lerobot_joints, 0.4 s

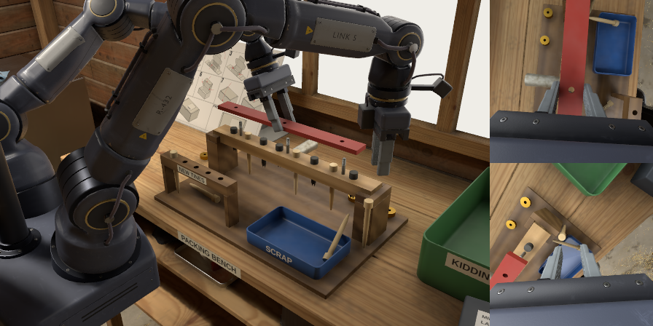R joints 18 24 -12 71 -13 76 18, 466 -487 1064, 0 0 -100, -70 -71 0, 28. L joints -26 63 29 53 -25 65 -40, 521 -216 1049, 1 -42 -91, -100 -2 0, 36. Torso joints 541. Base. Camera -239 -841 1492, 62 62 -48, 69 -72 -4
{"right_j1.pos": 18.4, "right_j2.pos": 24.4, "right_j3.pos": -12.0, "right_j4.pos": 70.8, "right_j5.pos": -12.9, "right_j6.pos": 75.5, "right_j7.pos": 17.9, "right_grip.pos": 25, "left_j1.pos": -26.0, "left_j2.pos": 63.2, "left_j3.pos": 28.9, "left_j4.pos": 53.3, "left_j5.pos": -24.5, "left_j6.pos": 65.1, "left_j7.pos": -39.8, "left_grip.pos": 32, "t1.pos": 540.6, "forward.pos": 0.0, "left.pos": 0.0, "turn_left.pos": 0.0}

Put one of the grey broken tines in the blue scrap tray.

{"right_j1.pos": 8.4, "right_j2.pos": 29.7, "right_j3.pos": -13.2, "right_j4.pos": 72.1, "right_j5.pos": -13.1, "right_j6.pos": 71.9, "right_j7.pos": 41.9, "right_grip.pos": 25, "left_j1.pos": -20.9, "left_j2.pos": 46.9, "left_j3.pos": 24.5, "left_j4.pos": 75.4, "left_j5.pos": -23.3, "left_j6.pos": 58.5, "left_j7.pos": -25.4, "left_grip.pos": 22, "t1.pos": 540.7, "forward.pos": -0.1, "left.pos": 0.1, "turn_left.pos": 0.0}
